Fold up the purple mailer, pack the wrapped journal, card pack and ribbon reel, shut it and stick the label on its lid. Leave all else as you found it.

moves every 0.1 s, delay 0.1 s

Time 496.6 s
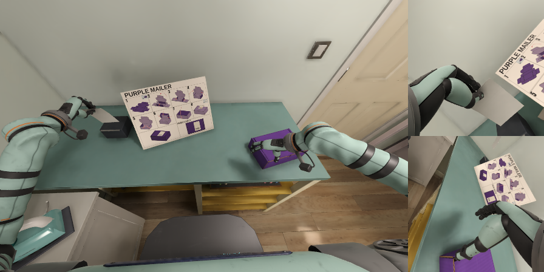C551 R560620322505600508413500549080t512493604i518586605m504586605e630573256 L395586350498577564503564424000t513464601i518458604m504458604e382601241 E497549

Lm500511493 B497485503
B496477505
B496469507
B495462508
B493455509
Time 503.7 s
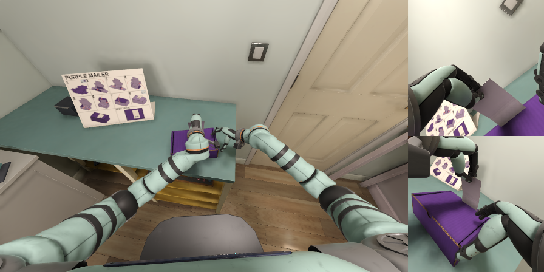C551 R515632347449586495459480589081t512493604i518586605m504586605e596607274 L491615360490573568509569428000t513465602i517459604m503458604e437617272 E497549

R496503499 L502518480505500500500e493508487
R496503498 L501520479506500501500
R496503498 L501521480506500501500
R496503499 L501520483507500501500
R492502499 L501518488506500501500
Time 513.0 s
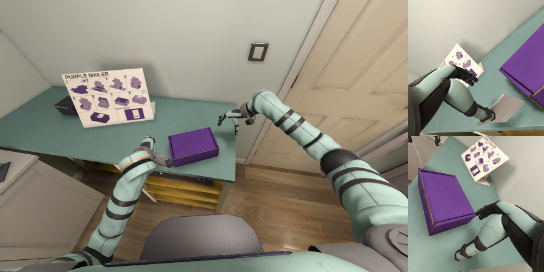C551 R527620357487598486423499564081t513492604i518588605m504587605e596589293 L447617328490595529526531408067t513502604i517422605m503422605e425626243 E497549

R496504494499503505500 L497463509e500491537
R495504494498503505500 L501465511501500501500t500499500e500489538
R495503494498503506500 L512476516502500502500e503489535
R495503494499503506500 L523488520502501502500e506489530
R495504494499502506500 L530495520502501502500e503488529
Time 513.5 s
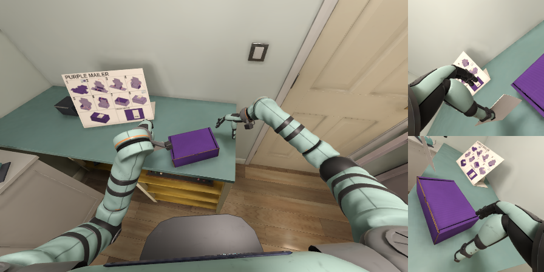C551 R524623354476596484428493569081t513491604i518588605m504588605e597594289 L452603336488594531525533409066t513501604i517422605m503422605e427621262 E497549

R495504494498502506500 L532498520503501502500t499500500e503487527
R495504494498503506500 L531499520503501502500e505487525
R494503494499503505500 L531499520503501501500t499501500e504484526
R494504494499503505500 L531500521503501501500e507484525
R495504494498502506500 L531500521503502502500e512486522
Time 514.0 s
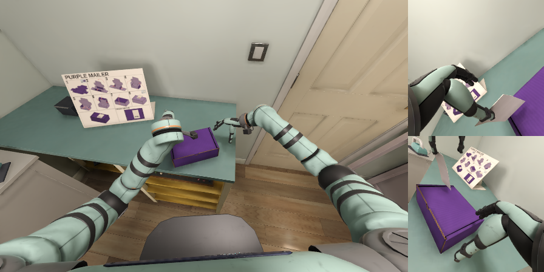C551 R521625351465592483432488573081t513491604i518588605m504588605e596599285 L470603348484592535523538410067t512502604i517422605m503422605e431613277 E497549

R495504494498502506500 L531499520503502502500e516486520
R495504494499503506500 L531499520503501501500t501500501e517485519
R495503494499503506500 L531500520503501501500e518484519
R495503494499502505500 L528500518502502501500e517485516
R496502496 L516499510e509490509
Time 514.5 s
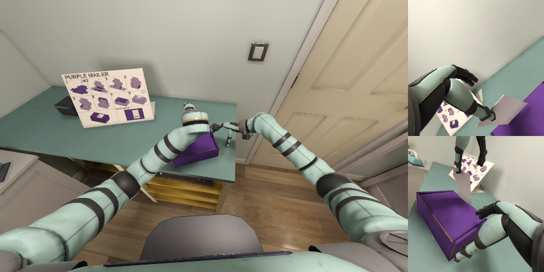C551 R518628349454587482437482576081t513491604i518588605m504588605e595603280 L487603360481590540519543412067t513502605i517422605m503422605e440605287 E497549

L504498502501501500500t500499500
Lt500499499
hold
hold
R500498499
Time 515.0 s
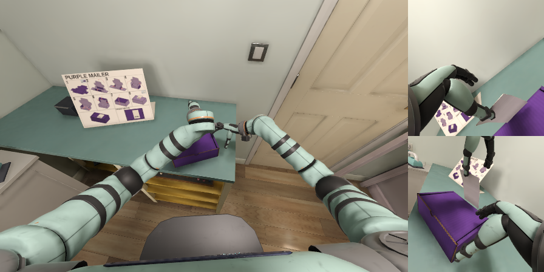C551 R518629348454587482437482576081t513491604i518588605m504588605e595604280 L488603361481589541518544412066t513501604i517422605m503422605e441604288 E497549

hold
L499499498
Lt500501500
hold
Lt499501500
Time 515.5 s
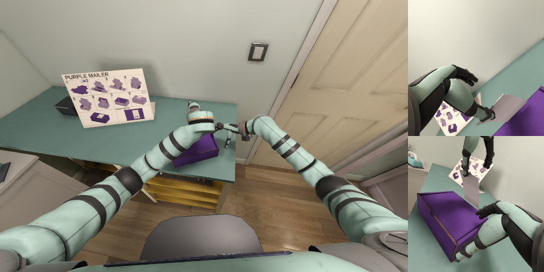C551 R518628348454587482437482576081t513491604i518588605m504588605e595604280 L488603361481589541518544412067t513502604i517422605m503422605e441604288 E497549

hold
hold
R498500499 L502502497503498503500
R497502498 L504506495505496505500
R496503498 L503508496503497503500
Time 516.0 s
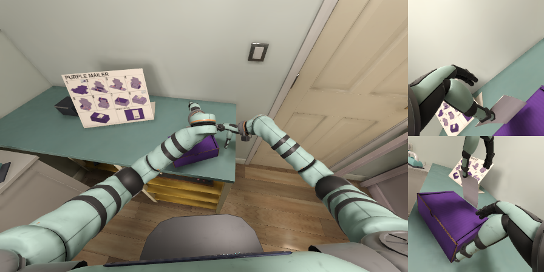C551 R517629348454587482437482576081t513491604i518588605m504588605e595604280 L489605360476587543519548414067t512502604i517422605m503422605e442605287 E497549

R496502498 L501509497t500499500
R496502498 L499507497501500500500
R496502499 L499506496503500501500
R496502499 L502507489508500502500
R497502498 L505509481513500504500
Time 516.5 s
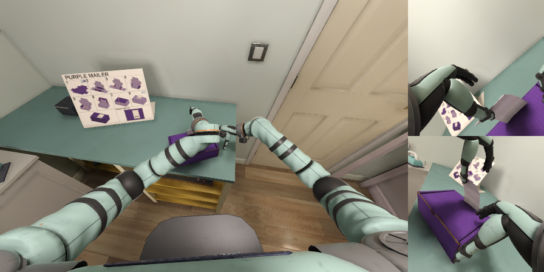C551 R516631348454587482437482576081t513491604i518588605m504588605e593605280 L490610358474583549519554418066t512501604i517422605m503422605e441607284 E497549

R497502498 L506512478514500505500t501500501
R497501498 L505514478515500504500e495509490
R497502499 L505516480515500504500e496508491
R495502499 L504518482515500505500e499508490
R490500498500499501500 L504518485514500504500e502507491
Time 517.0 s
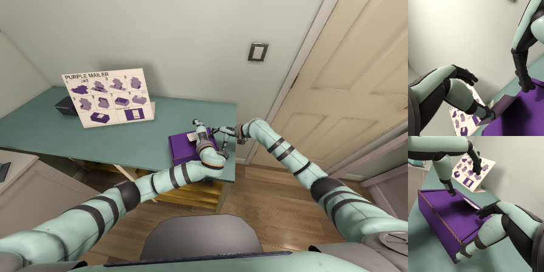C551 R514633348454587482437482576081t513491604i518588605m504588605e592606280 L493618347467563570512577437067t513501605i517422605m503422605e439613278 E497549

R484499497 L503518487512500504500t500500499e503506492
R480500496501499500500 L502515489510500503500
R478500495501498500500 L501512492509500502500
R479502496501498500500 L500509495507500502500
R482504496e485506501 L500505497505500502500t499501500
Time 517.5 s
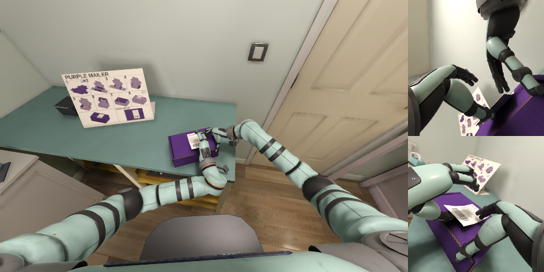C551 R504634346453587482435481574081t513491604i518588605m504588605e586608282 L494626343464546581508588453066t513501604i517422605m503422605e441616274 E497549

R489507497
R496509499 L499499498
R500508499
R500507498m499500500
R499508499 Lt499500500
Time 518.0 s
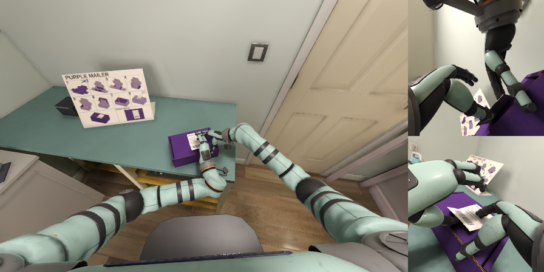C551 R501638346452586483436479574081t513491604i518588605m506590604e583610281 L494626343464544582507589455067t513502604i517422605m503422605e441616274 E497549

R498509499m497497501 Lt500498500
hold
Rm496495503
Rm496494503 Lt500499500
Rm495493503 L499499501
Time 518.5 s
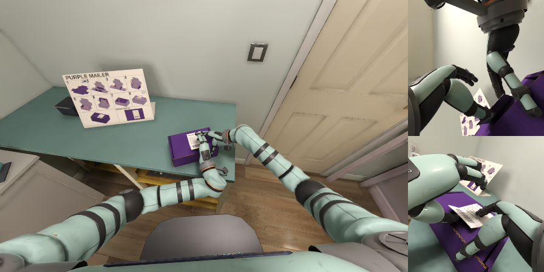C551 R501638347451586484436477574081t513491604i518588605m507591604e582611281 L494626343463544582507589455065t513500605i517422605m503422605e441616275 E497549

Rm495492503
Rm495491503 L499499499499500499500
R498507500497499497500m494491503 L499499498
Rm494490504 L499499496498500499500
Rm494489504 L500499495498500499500
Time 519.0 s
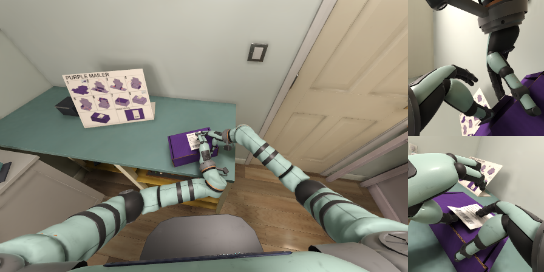C551 R501638347451586485436477573081t513491604i518588605m507591604e582611281 L494626342464546581508588453065t513500605i517422605m503422605e441616274 E497549

Rm493489503 L501500494497500499500
Rm493489503 L501500493496500499500
R498508499m493488502 L501499492496500499500
Rm493487502 L501499491496500499500
Rm493487502 L501499494497500499500
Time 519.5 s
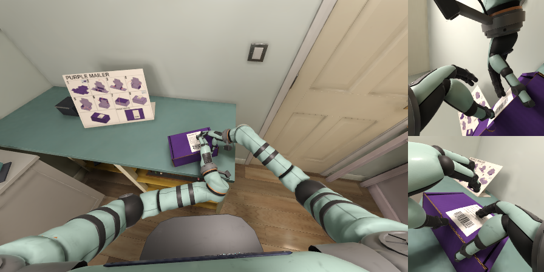C551 R501638347451586485436476573081t513491604i518588605m505590605e583611281 L496627338465552578509585447065t513500605i517422605m503422605e441618271 E497549

Rm492486502
hold
Rm493486502
Rm493485502
hold
Rm493485502
Rm493484502 L499500502
hold
L499500502
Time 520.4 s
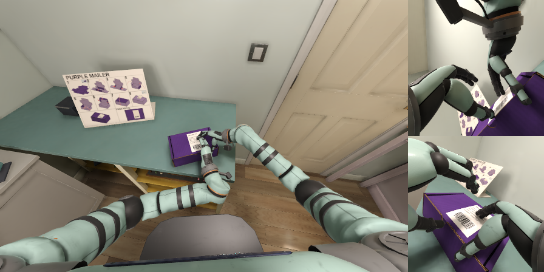C551 R501638347451586485436476573081t513491604i518588605m504590605e583611281 L496627337465553577510584447065t513500605i517422605m503422605e441618271 E497549

Rm494483502
hold
R501507500 L496499499498500498500t500504500i500496500m500496500
R501499500m494482502 L487497495492500495500t500505500i500494500m500495500
R501489499m494482501 L478495490488500493500i500495500e477504493
R500479499 L474494487487500491500
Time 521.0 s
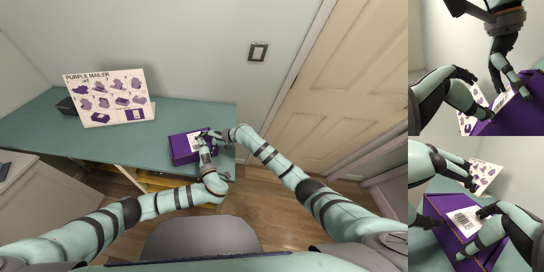C551 R501636347452586484435478573081t513491604i518588605m500583606e584610282 L492626335468561573514579440073t513503605i518418605m503418605e436619269 E497549

R496474501498501496500m501501500 L474493487487500491500
R486481506500502490500m505512499 L473492487487500492500
R476491512501504484500m505514499 L469493491487500492500e476501488
R472495516502505481500m504510499 L463494498487500493500e474498492
R474499514503504483500 L459494504486500495500e474496493
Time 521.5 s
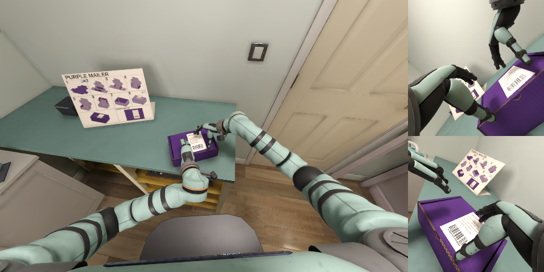C551 R494628351468594485436491576081t513491604i518588605m502584606e576601294 L477624329481582554524557422075t513505604i518417605m503417605e421620261 E497549

R485507507502502491500 L459493508487500496500e475494495
R496512501 L460492509488499496500e476492497
R502513498 L460492508488499497500e478492498
R502511498 L466492507489500498500e482492499
R501509498 L481495503
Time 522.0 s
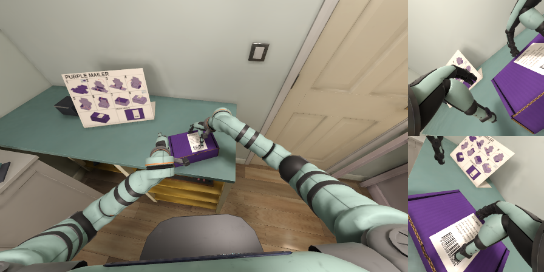C551 R490634354479597487437497578081t513491604i518588605m503587606e571601295 L455621333488594532528534410075t513505604i518417605m503417605e409616259 E497549

R500507499
R501506499 L500500500500499500500
R501506499499500499500
R500506500m500500501
L500499500
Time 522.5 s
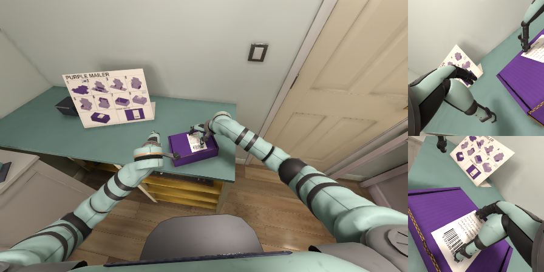C551 R490636354478597489437494578081t513491604i518588605m504588604e570602295 L452621334488595529529531409075t513505604i518417605m503417605e408616260 E497549

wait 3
Rm498501502
hold
L499499500
hold
hold
R501487500
R504469500
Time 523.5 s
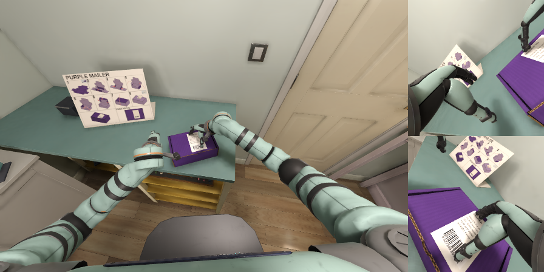C551 R490634354478597489437495578081t513491604i518588605m503588606e571601296 L452621334488595529529531409075t513505604i518417605m503417605e408616259 E497549

R515464502499497498500
R529471503500494498500m501499499
R538482503500493498500
R543491505500493498500e524492497
R545494507500493497500e523493496
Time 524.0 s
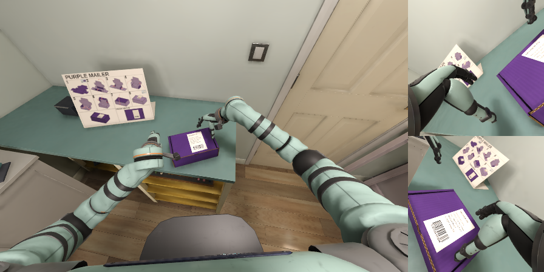C551 R506621356483598487430497571081t513491604i518588605m503587605e583594297 L452621333489595529529531409075t513505604i518417605m503417605e408616259 E497549

R544495507500492497500
R543495507501492497500
R540494506501493498500
R524496503500496499500
R507498500500499499500
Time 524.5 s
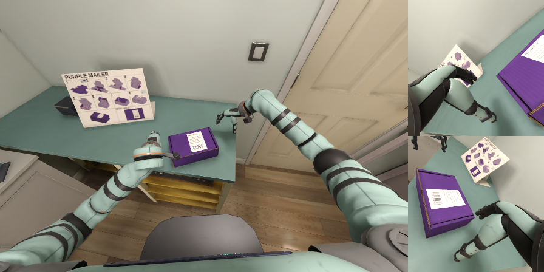C551 R527619360488598486421499562081t513491604i518588605m503588605e593590295 L452620333488595529529531409075t513505604i518417605m503417605e408616258 E497549

hold
hold
hold
hold
hold
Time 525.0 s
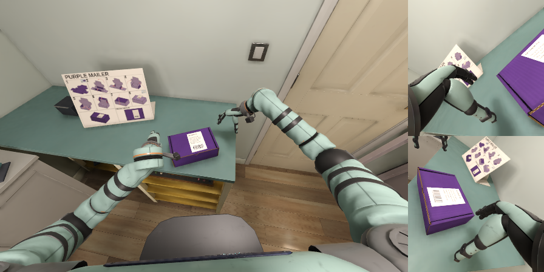C551 R528619360489598486421500562081t513491604i518588605m503588605e593589295 L452620333488595529529531409075t513505604i518417605m503417605e408616259 E497549

hold
hold
hold
hold
hold
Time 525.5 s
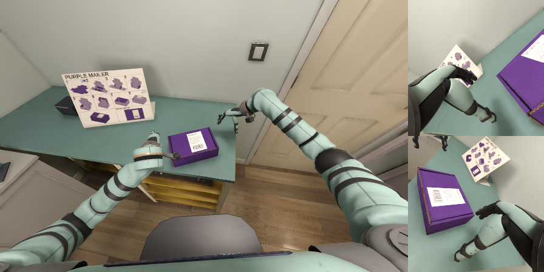C551 R527619360489598486421500562081t513491604i518588605m503588605e593589295 L452620333488595529529531409075t513505604i518417605m503417605e408616259 E497549

hold
hold
hold
hold
hold
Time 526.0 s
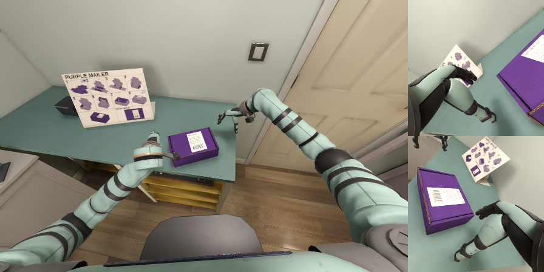C551 R527619360489598486421500562081t513491604i518588605m503588605e593589295 L452620333488595529529531409075t513505604i518417605m503417605e408616259 E497549

done
